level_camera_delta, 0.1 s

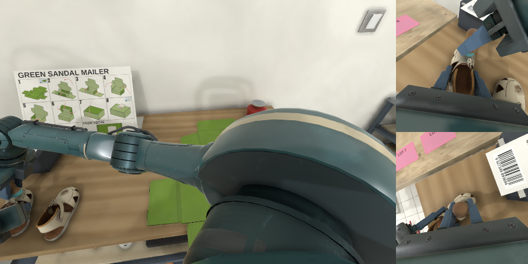R -526 441 304, -42 90 -11, -1 12 99, 27. L -496 468 253, -41 64 65, 85 1 53, 47. Base. Head -60 38. Camera 497, 0 61 79, 100 0 0

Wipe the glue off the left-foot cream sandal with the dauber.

R503502495499500499473 L500503500500500500490 B500500500 E500500
